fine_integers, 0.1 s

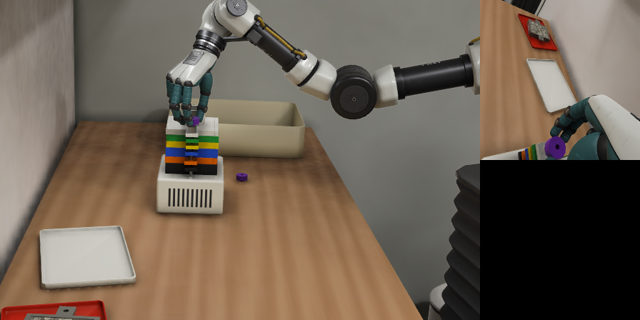R 668 -312 209, 0 0 -100, 77 64 0, 25, tips 15 26 124, 24 66 126, 6 67 125, -10 41 66, -21 39 60. Base. Camera 948 1263 623, -23 -93 -30, -97 22 5
66808,-31214,20860,13259,28470,-60,2479,1533,2648,12404,2396,6561,12563,585,6694,12501,-952,4057,6575,-2094,3913,5979,0,0,0

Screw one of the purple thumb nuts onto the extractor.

66729,-31158,20855,12765,28710,-55,1929,1533,2948,12404,2393,6260,12557,585,6294,12501,-954,4062,6574,-2067,3906,5992,-16,-3,-3
